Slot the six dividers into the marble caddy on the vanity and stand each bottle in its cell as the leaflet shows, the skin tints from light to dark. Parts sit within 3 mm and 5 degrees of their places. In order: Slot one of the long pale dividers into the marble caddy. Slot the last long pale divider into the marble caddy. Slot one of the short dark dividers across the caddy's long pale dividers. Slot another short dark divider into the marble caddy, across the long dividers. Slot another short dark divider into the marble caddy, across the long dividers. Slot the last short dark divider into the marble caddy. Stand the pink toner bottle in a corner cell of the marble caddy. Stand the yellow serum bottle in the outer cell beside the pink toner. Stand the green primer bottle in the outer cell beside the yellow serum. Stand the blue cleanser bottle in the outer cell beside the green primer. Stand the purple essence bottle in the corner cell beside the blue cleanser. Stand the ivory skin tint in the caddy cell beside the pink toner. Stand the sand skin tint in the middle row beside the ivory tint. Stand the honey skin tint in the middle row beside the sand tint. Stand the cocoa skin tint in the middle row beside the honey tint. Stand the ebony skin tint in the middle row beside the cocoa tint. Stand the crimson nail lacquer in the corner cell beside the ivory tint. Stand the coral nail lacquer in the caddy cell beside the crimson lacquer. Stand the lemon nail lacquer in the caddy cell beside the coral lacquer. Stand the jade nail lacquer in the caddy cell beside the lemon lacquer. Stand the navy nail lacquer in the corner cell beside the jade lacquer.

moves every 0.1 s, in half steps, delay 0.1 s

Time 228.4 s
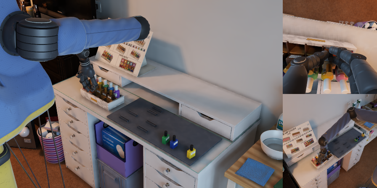C532 R412771703506599515421495562002t500487677i515507676m485514679e486647628

Rt500499500m500499500
Rt500498500i500502500m500501500
Rt500497500i500503500m500503500
Rt500497500i500505500m500504500
Rt500495500i500508501m500505500
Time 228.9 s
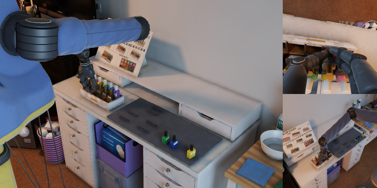C532 R412772703506599515421495562005t500484677i515508676m485516679e486648628

Rt500497500i500508501m500503499
Ri500506501m500501499
Ri500504501m500499499
hold
